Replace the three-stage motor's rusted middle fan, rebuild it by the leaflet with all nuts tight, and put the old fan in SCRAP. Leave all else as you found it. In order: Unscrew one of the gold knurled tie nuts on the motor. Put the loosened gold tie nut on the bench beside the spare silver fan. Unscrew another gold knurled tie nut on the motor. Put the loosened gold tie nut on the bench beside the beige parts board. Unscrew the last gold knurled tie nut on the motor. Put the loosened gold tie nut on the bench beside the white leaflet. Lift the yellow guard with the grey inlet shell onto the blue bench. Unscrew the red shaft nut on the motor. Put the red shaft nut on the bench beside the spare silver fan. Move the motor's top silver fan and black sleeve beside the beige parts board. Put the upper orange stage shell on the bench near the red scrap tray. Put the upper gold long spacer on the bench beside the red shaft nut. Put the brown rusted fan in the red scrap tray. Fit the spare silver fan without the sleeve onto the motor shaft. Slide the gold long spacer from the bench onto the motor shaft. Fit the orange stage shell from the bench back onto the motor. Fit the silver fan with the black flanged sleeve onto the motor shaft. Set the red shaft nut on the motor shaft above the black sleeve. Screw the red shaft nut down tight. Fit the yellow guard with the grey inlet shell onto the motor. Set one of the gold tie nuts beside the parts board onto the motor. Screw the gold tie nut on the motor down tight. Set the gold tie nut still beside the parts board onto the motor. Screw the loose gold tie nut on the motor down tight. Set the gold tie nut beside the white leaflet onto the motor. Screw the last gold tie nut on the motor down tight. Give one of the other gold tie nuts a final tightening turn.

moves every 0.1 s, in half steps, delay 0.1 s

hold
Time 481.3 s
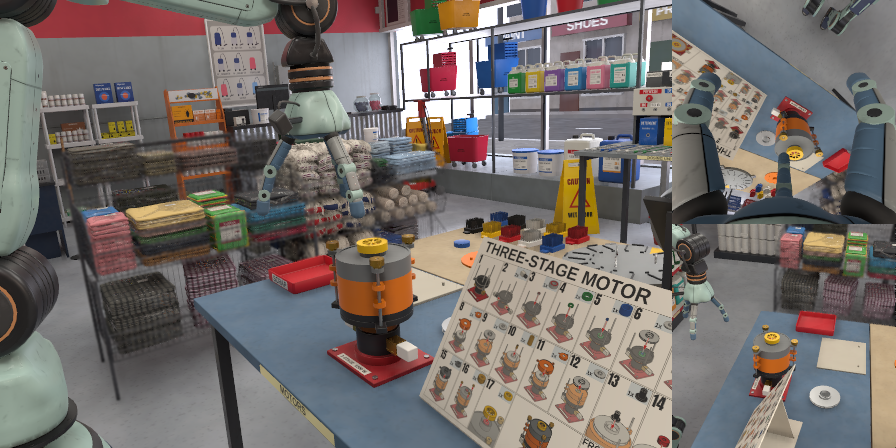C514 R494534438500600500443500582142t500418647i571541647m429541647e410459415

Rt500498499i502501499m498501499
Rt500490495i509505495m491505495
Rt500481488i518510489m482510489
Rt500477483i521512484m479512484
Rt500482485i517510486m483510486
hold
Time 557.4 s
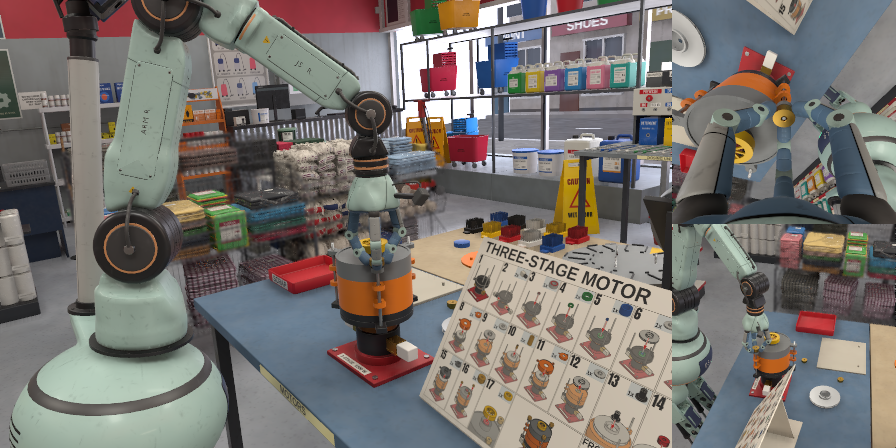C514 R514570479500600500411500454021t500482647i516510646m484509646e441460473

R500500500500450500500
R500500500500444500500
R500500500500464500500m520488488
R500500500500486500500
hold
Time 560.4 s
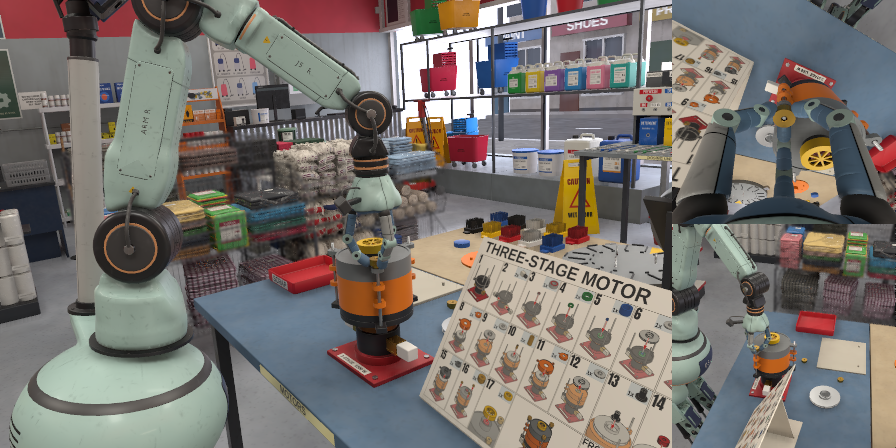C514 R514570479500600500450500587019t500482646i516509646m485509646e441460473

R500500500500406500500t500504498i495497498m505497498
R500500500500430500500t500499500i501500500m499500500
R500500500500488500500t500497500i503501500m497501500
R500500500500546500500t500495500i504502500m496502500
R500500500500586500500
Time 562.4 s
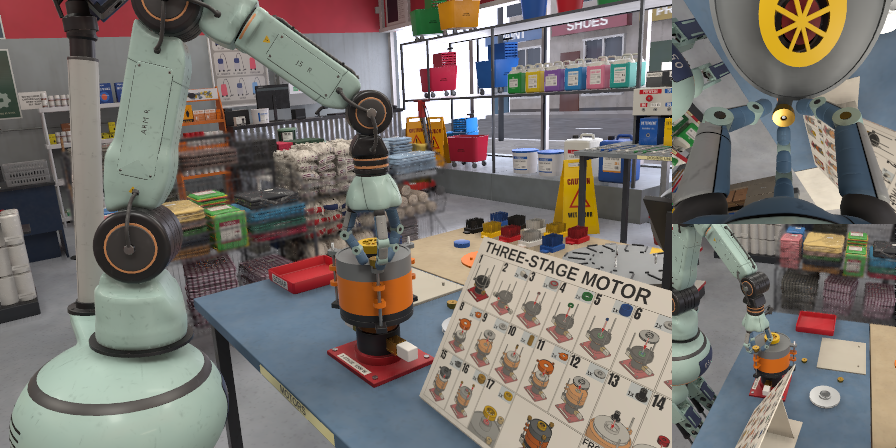C514 R514570479500600500590500455033t500476646i521512646m479512647e441460473

R500500500500618500500
R500500500500618500500
R500500500500618500500
R500500500500618500500
R500498500500618500500
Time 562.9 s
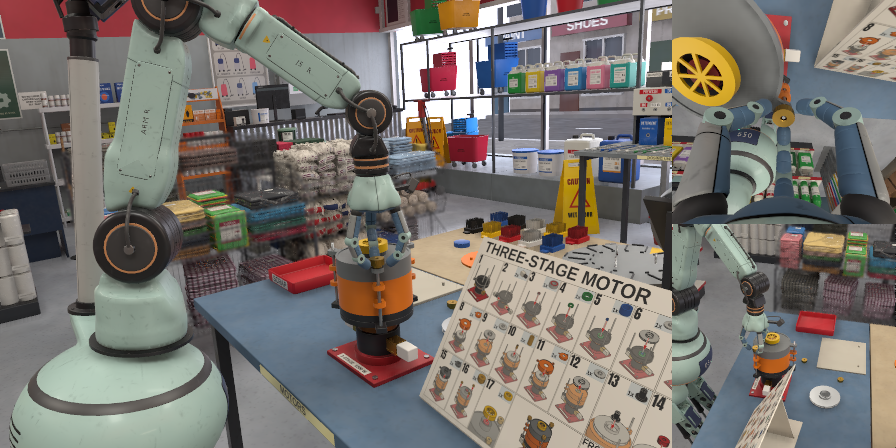C514 R514570479500600500488500401033t500476646i521512646m479512647e441460473

R500498500498614501500t500505500i496498500m505498500
R500500500498598501500
R500500500500574500500t500505500m505498500
R500500500500514500500t500505500i496498500m505497500
R500500500500454500500t500505500i496498500m500499499
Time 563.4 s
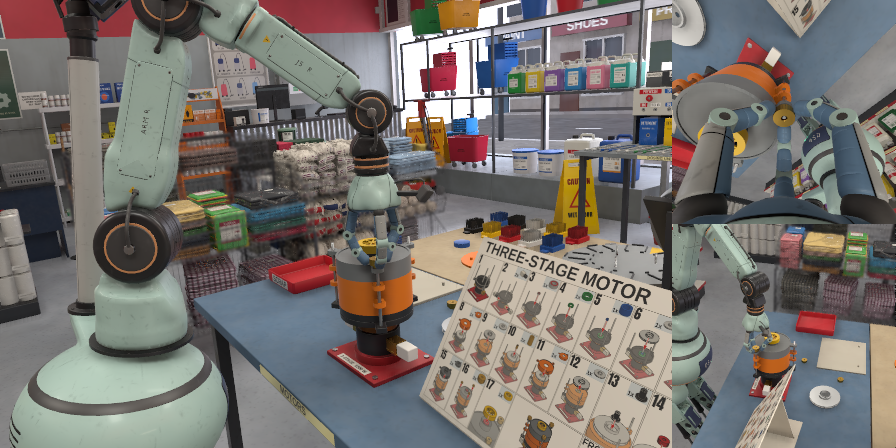C514 R514570479500600500418500442025t500480647i518511646m482511647e441460473

R500500500500414500500t500499500i496498500m500500499
R500500500500392500500t500504498i496497498m507496497
R500500500500384500500t500510495i489492494m516492493
R500500500502380499500t500517492i483488489m522488488
R500500500502380499500t500517491i482488488m522488487
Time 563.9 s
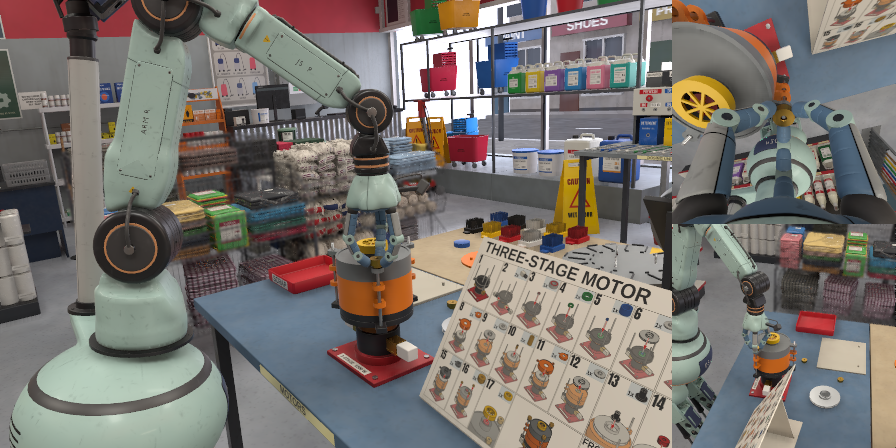C514 R514570479500600500493500400021t500482647i515509646m484509647e441460473

R500500500500380500500
R500500500500384500500m521489488
R500500500500382500500t500516492
R500500500500382500500m520488488
R502500499500382500500
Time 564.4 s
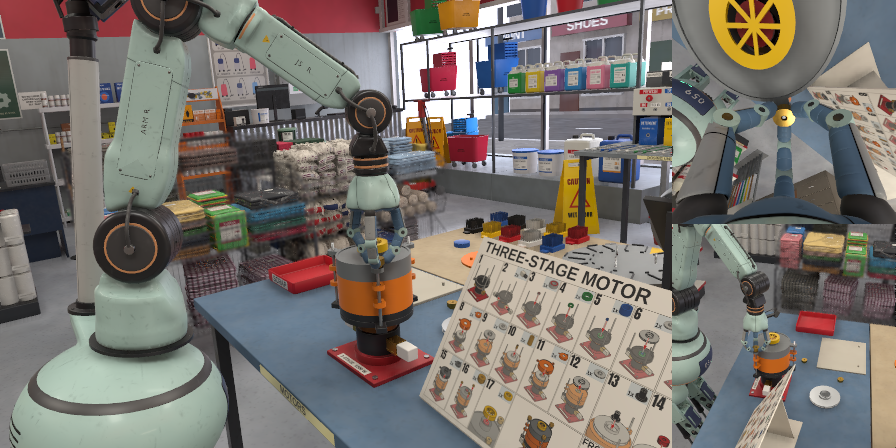C514 R514570479500600500587500451019t500483646i515509646m485510646e441460473

R502500499502382499500
R502500499502382499500
R502498499500382500500
R500498500500380500500
R500500500500382500500
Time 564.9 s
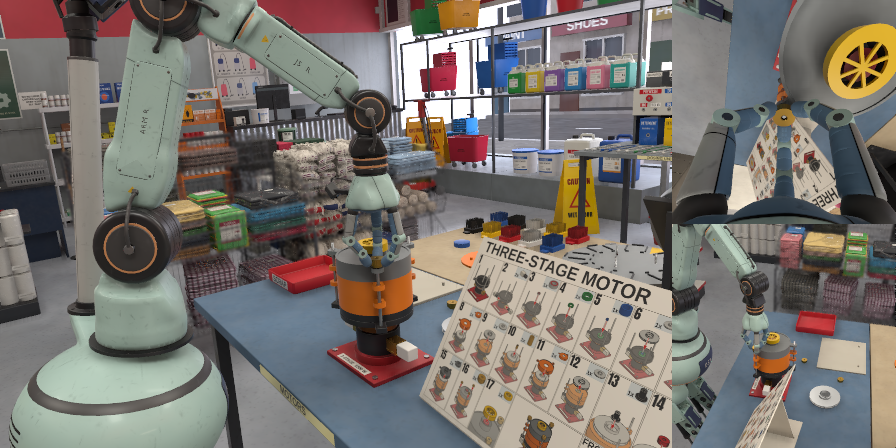C514 R514570479500600500583500556019t500482646i516509646m485509646e441460473

R500500500500382500500
R500500500500380500500
R500500500500382500500
R500500500500380500500
R500500500500380500500
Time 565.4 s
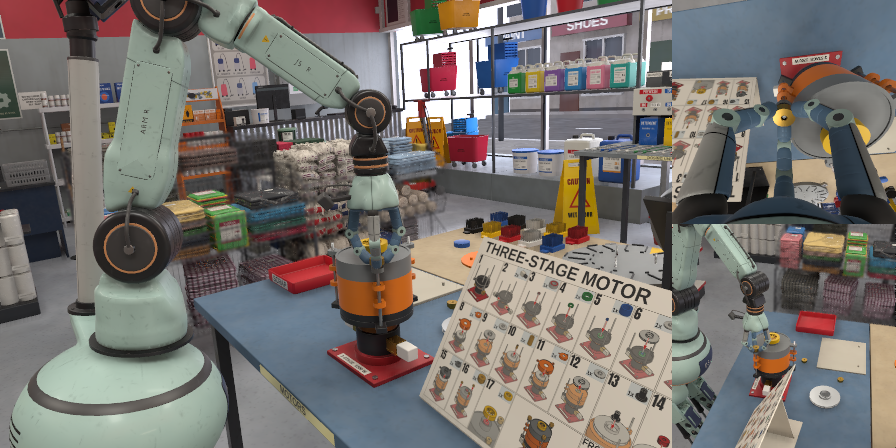C514 R514570479500600500486500599019t500482646i516509646m485509646e441460473

R500500500500380500500
R500498500500384500500t500512494i485492492m515490492
R500500500500400500500t500504498i495497498m505497498
R500500500500424500500t500499500i501500500m499501500
R500500500500456500500t500497500i503501500m498502500
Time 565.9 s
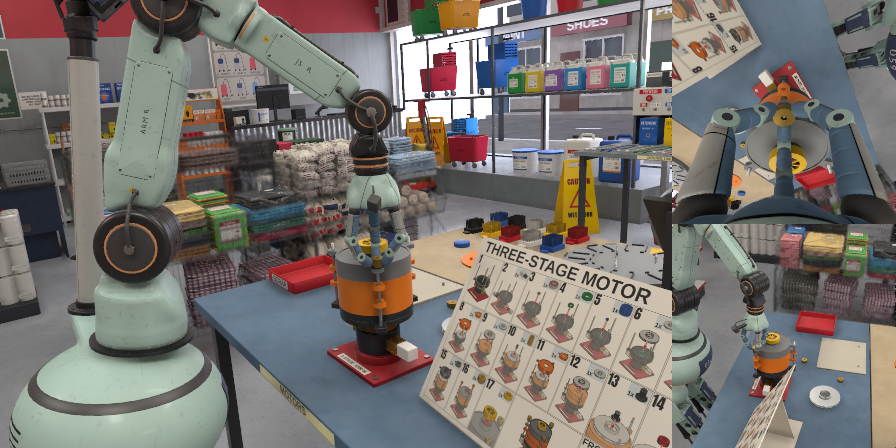C514 R514570479500600500411500546020t500482646i516509646m484509647e441460473

Rt500495500i504502500m496502500
hold
R500500500
R500500500500506500500
R500500500500530500500i501501500m499501500
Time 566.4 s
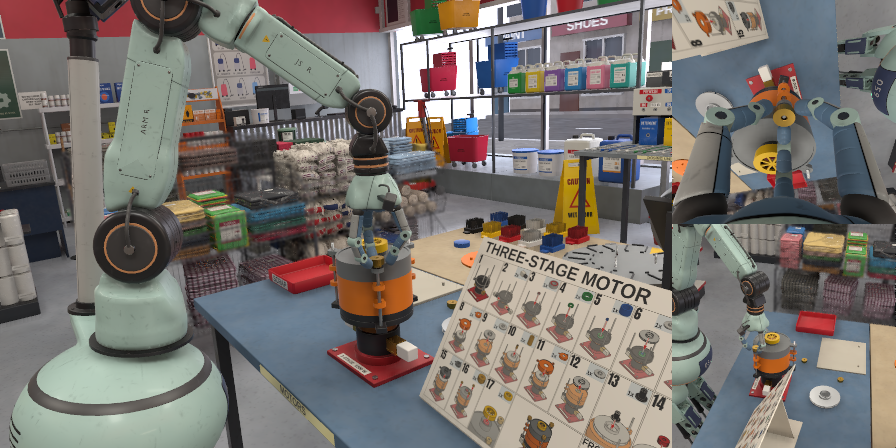C514 R514570479500600500404500528030t500477646i520511646m480512647e441460473

R500500500500560500500t500499500
R500500500500588500500
R500500500500608500500
R500500500500618500500
R500500500500620500500
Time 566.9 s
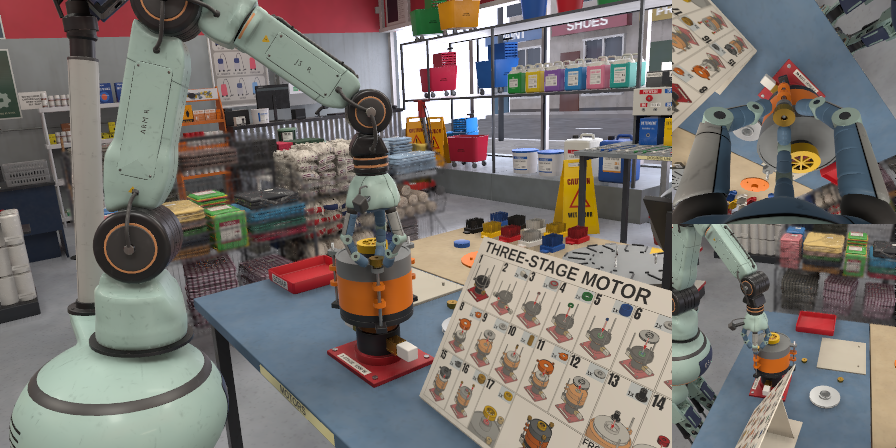C514 R514570479500600500439500579032t500476646i521512646m479512647e441460473

R500500500500618500500
R500500500500620500500
R500500500500618500500
R500500500500618500500
R500500500500620500500
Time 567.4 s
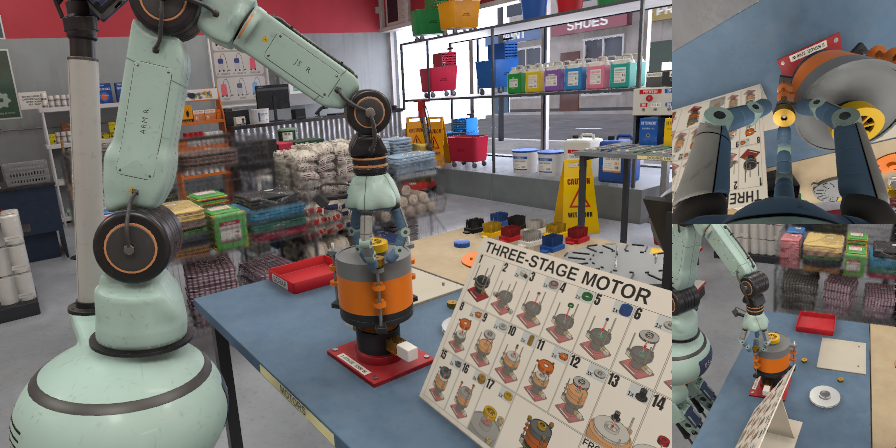C514 R514570479500600500554500584033t500475646i521512646m479512647e440460473

R502500499501618502500
R502500499501618502500
R500500500500618500500
R498500501498618501500
R500500500500618500500
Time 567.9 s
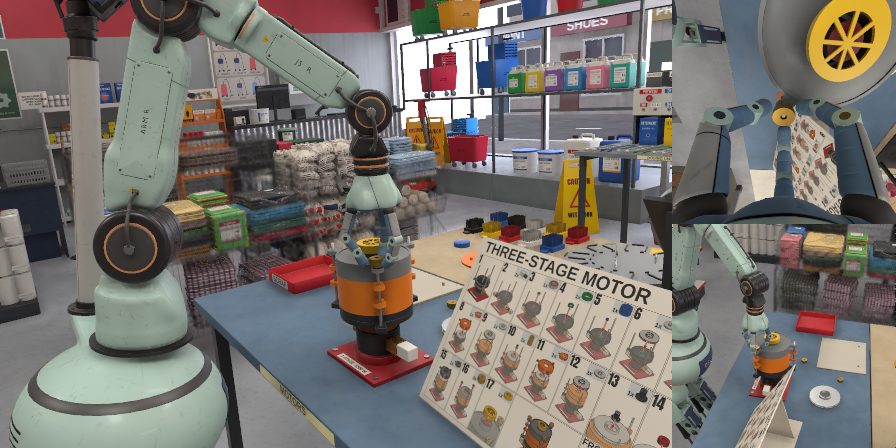C514 R514570479500600500600500499033t500475646i521512646m479512647e441460473

R500500500500618500500
R500500500500620500500
R500500500500618500500
R500500500500618500500
R500500500500620500500
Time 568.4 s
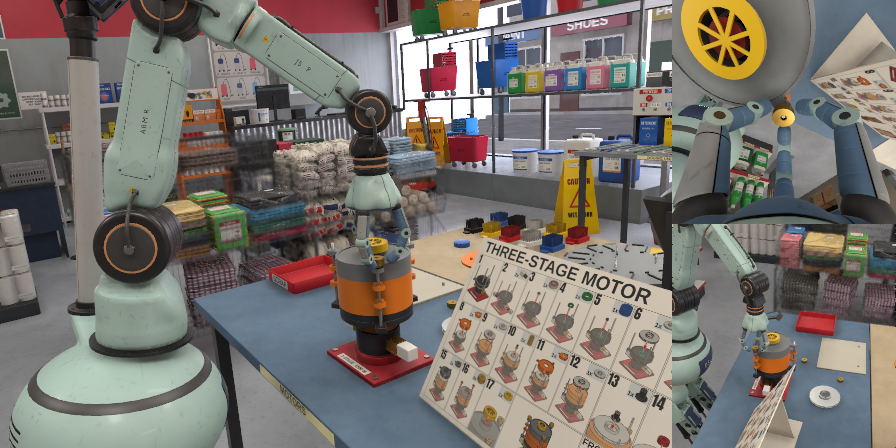C514 R514570479500600500543500410033t500475646i521512646m479512647e441460473

R500500500500618500500
R500500500500620500500
R500500500500616500500t500505500i496498500m505497500
R500500500498600501500
R500500500498570501500i496498500m505497500
